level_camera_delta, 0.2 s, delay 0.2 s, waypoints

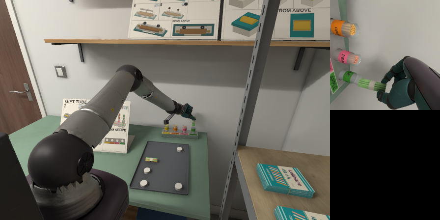R 184 473 965, 83 55 11, -13 1 99, 6, tips 15 32 125, 16 62 126, 7 44 67, -10 42 60, -21 40 55. Base. Camera 612, 0 40 92, 100 -1 0

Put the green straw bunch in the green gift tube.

R502502502507500500494t501505499i501495499m500501499r500499499l500500500 B500499500
